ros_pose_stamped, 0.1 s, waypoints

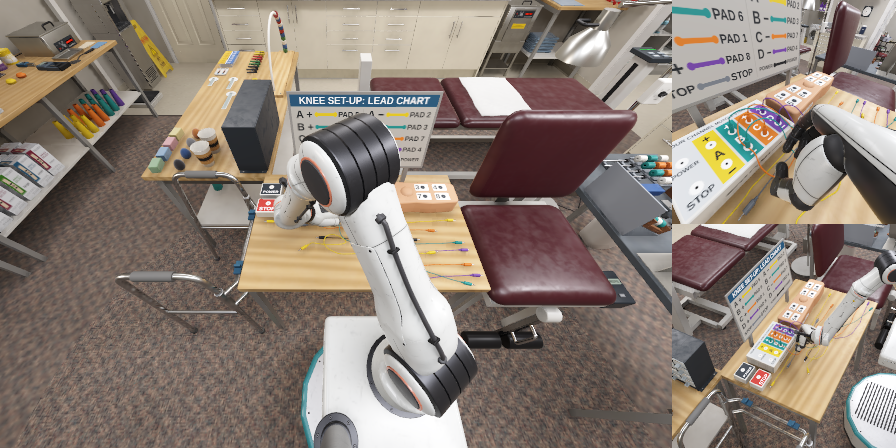R 608 221 104, 40 19 -90, 37 -93 -3, 8, tips 25 45 155, 25 88 156, 9 62 106, -14 57 94, -30 56 84. Base. Head 0 54. Camera 14 158 864, 58 0 -81, 0 -100 0
pose: {position: {x: 0.6082, y: 0.2206, z: 0.1040}, orientation: {x: -0.956, y: -0.182, z: -0.222, w: 0.057}}
gripper: {position: 0.0079}
thumb: {thumb_x: 0.0246, thumb_y: 0.0454, thumb_z: 0.1545}
index: {index_x: 0.0254, index_y: 0.0877, index_z: 0.1563}
middle: {middle_x: 0.0087, middle_y: 0.0617, middle_z: 0.1055}
ring: {ring_x: -0.0141, ring_y: 0.0568, ring_z: 0.0936}
little: {little_x: -0.0303, little_y: 0.0556, little_z: 0.0844}
base: {forward: 0.0000, left: 0.0000, turn_left: 0.000}
head: {pan: 0.001, tilt: 0.951}

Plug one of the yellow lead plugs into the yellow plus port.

pose: {position: {x: 0.6309, y: 0.2350, z: 0.0842}, orientation: {x: -0.976, y: -0.041, z: -0.213, w: 0.013}}
gripper: {position: 0.0076}
thumb: {thumb_x: 0.0245, thumb_y: 0.0463, thumb_z: 0.1540}
index: {index_x: 0.0251, index_y: 0.0882, index_z: 0.1564}
middle: {middle_x: 0.0086, middle_y: 0.0617, middle_z: 0.1057}
ring: {ring_x: -0.0142, ring_y: 0.0575, ring_z: 0.0944}
little: {little_x: -0.0294, little_y: 0.0550, little_z: 0.0842}
base: {forward: 0.0001, left: 0.0000, turn_left: 0.000}
head: {pan: -0.008, tilt: 0.945}
